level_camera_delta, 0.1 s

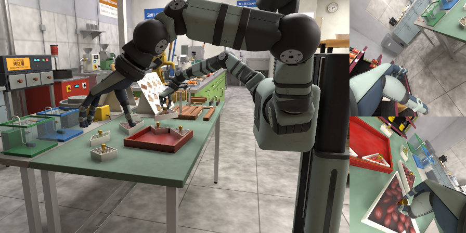R -55 306 1488, -1 100 -1, -94 -1 -34, 6, tips 12 24 104, 13 49 105, 6 37 55, -8 34 50. L -143 147 564, -1 100 0, 100 1 -8, 81, tips 13 10 103, 18 -89 104, 3 -89 105, -11 -90 102. Base. Camera 411, 0 23 97, 100 0 0

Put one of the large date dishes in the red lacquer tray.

R487475460501503499494t501515495i503485494m500500498r500501498 L500500499500500500500 B500500500
